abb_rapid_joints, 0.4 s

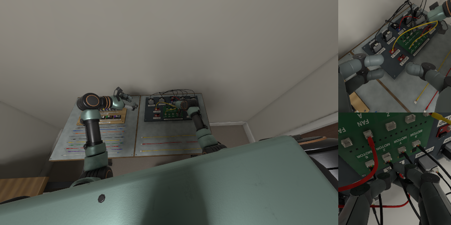R joints 9 -2 78 14 -51 -74, 599 -176 69, 57 21 -79, 23 88 40, 0, tips 0 -4 146, 12 6 148, -12 4 146. L joints 12 3 105 43 -88 41, 551 102 268, 37 -64 -67, -86 -51 1, 30, tips 0 24 129, 12 -23 130, -12 -23 130. Torso joints 889. Base. Camera 119 -14 812, 50 -11 -86, -22 -98 0
T_ROB_R: MoveAbsJ [8.9,-1.7,77.5,13.6,-51.4,-74.2], vmax, fine, tool0;
T_ROB_R: g_MoveTo 0.0;
T_ROB_R: Set_thumb [0.0,-4.1,146.5];
T_ROB_R: Set_index [11.5,6.4,148.3];
T_ROB_R: Set_middle [-11.5,4.2,146.5];
T_ROB_L: MoveAbsJ [12.1,3.1,104.8,43.0,-87.6,40.6], vmax, fine, tool0;
T_ROB_L: g_MoveTo 29.6;
T_ROB_L: Set_thumb [0.0,23.8,129.3];
T_ROB_L: Set_index [11.5,-23.1,130.0];
T_ROB_L: Set_middle [-11.5,-22.6,130.3];
Set_torso [888.7];
Set_base [0.0,0.0,0.0];

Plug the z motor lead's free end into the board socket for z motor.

T_ROB_R: MoveAbsJ [9.1,-1.6,76.7,13.9,-50.8,-74.4], vmax, fine, tool0;
T_ROB_R: Set_thumb [0.0,2.5,143.8];
T_ROB_R: Set_index [11.5,-1.1,145.5];
T_ROB_R: Set_middle [-11.5,1.5,145.2];
T_ROB_L: MoveAbsJ [12.2,3.1,104.7,43.0,-87.6,40.6], vmax, fine, tool0;
T_ROB_L: g_MoveTo 29.8;
T_ROB_L: Set_index [11.5,-23.0,130.1];
T_ROB_L: Set_middle [-11.5,-22.9,130.5];
Set_base [0.0,-0.1,0.0];
